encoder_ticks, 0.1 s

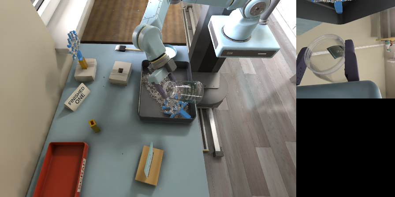R joints 89 79 83 78 -55 77 -101, 510 -400 121, 50 55 -67, -79 61 -9, 61. Torso joints 482. Base. Camera 865 -498 614, -51 0 -86, -2 100 1
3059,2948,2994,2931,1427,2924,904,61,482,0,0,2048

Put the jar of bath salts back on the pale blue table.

3032,2893,2961,2926,1387,2955,885,52,482,0,0,2048
